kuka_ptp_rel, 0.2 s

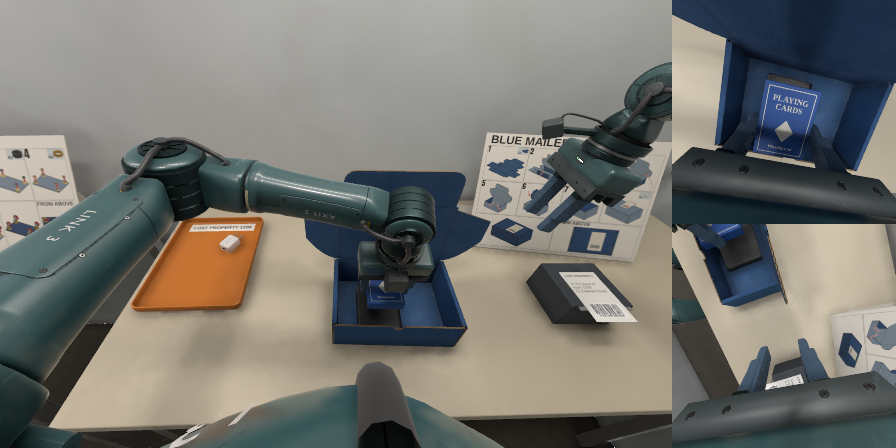R joints 106 55 -102 84 -70 86 -63, 509 -301 237, 0 22 -98, 100 2 0, 40. L joints 87 8 -97 99 -104 85 99, 406 -40 116, 17 3 -98, 12 -99 -1, 66. Torso joints 400. Base. Camera 112 11 534, 73 10 -67, 14 -99 0

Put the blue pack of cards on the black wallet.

L: PTP_REL {A1 -2.08, A2 -0.48, A3 -2.82, A4 -1.37, A5 -2.43, A6 -2.84, A7 0.14}
L: GRIP(63.0)
